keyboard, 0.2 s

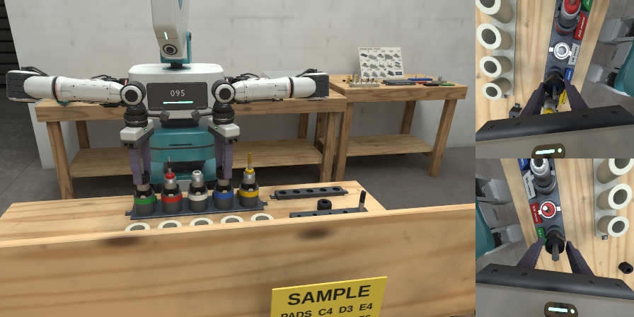R -291 478 981, 0 100 0, -17 0 -99, 60. L -41 478 1021, 0 100 0, -48 0 88, 49. Base. Camera 611, 0 39 92, 100 -1 0

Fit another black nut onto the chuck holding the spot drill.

L> x10
